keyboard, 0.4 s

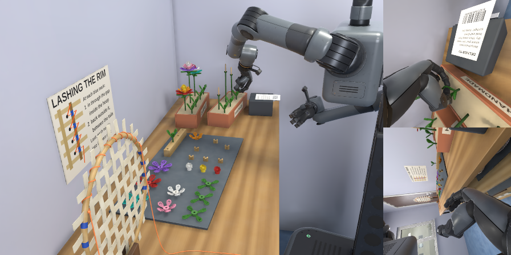R 440 550 1335, -9 -44 -89, -83 53 -18, 50, tips 17 13 124, 27 79 125, 6 80 125, -16 80 121. L 198 534 1588, -54 84 3, -53 -30 -79, 0, tips 17 -36 108, 24 -53 109, 6 -44 67, -13 -41 60. Base. Camera 1491, -2 41 91, 100 5 0

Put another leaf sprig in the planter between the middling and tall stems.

L> z3 thumb 0 5 0 index 1 -7 0 middle 0 0 2 ring 0 1 2
